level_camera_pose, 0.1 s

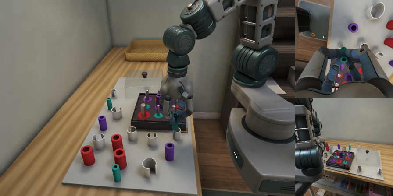R 80 414 549, 0 100 -1, -77 0 64, 16, tips 0 -18 157, 18 0 157, 0 17 158, -18 0 157. Base. Camera 552, -2 52 85, 100 4 0
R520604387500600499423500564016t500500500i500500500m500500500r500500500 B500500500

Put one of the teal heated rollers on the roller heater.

R516597397500600500423500564001t500509496i489500495m500486494r511500494
